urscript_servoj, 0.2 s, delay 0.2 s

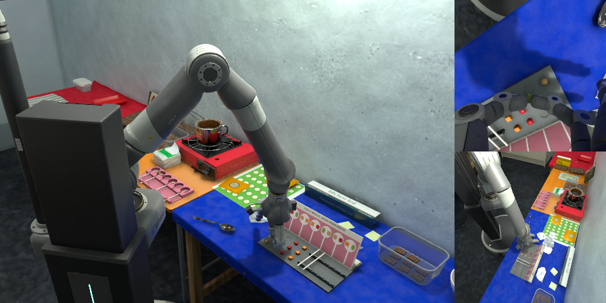R joints 72 37 5 116 -10 31 -94, 245 -440 44, 3 1 -100, 95 32 3, 3, tips 0 -16 158, 30 113 166, 0 10 161, -30 113 166. Torso joints 631. Base. Camera -798 -481 917, 87 17 -46, 19 -98 -1
servoj([1.2609, 0.6410, 0.0794, 2.0311, -0.1689, 0.5441, -1.6393])
rq_move(250)
set_thumb([0.000, -0.016, 0.158])
set_index([0.030, 0.113, 0.166])
set_middle([0.000, 0.010, 0.161])
set_ring([-0.030, 0.113, 0.166])
set_torso([0.631])
set_base([0.000, 0.000, 0.0000])

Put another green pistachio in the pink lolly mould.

servoj([1.1484, 0.5312, 0.0975, 2.1379, -0.1698, 0.5434, -1.5592])
rq_move(255)
set_thumb([0.000, -0.014, 0.157])
set_middle([0.000, 0.008, 0.159])
set_base([0.000, 0.000, 0.0002])
